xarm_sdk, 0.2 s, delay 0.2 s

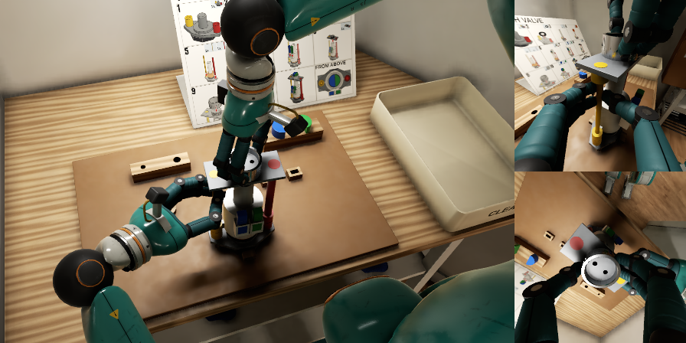R 432 -111 244, -1 0 -100, -25 97 0, 43, tips 0 -31 145, 12 28 147, -12 31 147. L 459 -63 176, 4 -98 -21, -100 -4 0, 2, tips 0 9 145, 12 -9 147, -12 -11 147. Base. Camera 145 207 770, 39 -47 -79, -72 -69 6
right.set_servo_cartesian([432.0, -110.8, 243.7, 179.8, -0.8, -165.8])
right.set_gripper_position(292)
right.move_thumb(0.0, -30.8, 145.2)
right.move_index(11.5, 28.1, 146.6)
right.move_middle(-11.5, 31.1, 146.5)
left.set_servo_cartesian([458.6, -63.5, 176.5, -179.2, -77.8, -88.4])
left.set_gripper_position(14)
left.move_thumb(0.0, 9.3, 144.8)
left.move_index(11.5, -9.3, 147.0)
left.move_middle(-11.5, -10.5, 146.8)
base.move(0.0, 0.0, 0.0)

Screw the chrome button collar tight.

right.set_servo_cartesian([433.8, -110.9, 243.9, 179.9, -0.6, -166.2])
right.set_gripper_position(349)
right.move_thumb(0.0, -35.4, 145.6)
right.move_index(11.5, 32.7, 147.3)
right.move_middle(-11.5, 36.2, 146.7)
left.set_servo_cartesian([456.8, -64.0, 176.6, -179.5, -77.9, -88.3])
left.set_gripper_position(0)
left.move_thumb(0.0, -9.6, 134.9)
left.move_index(11.5, 8.1, 138.9)
left.move_middle(-11.5, 8.5, 137.8)
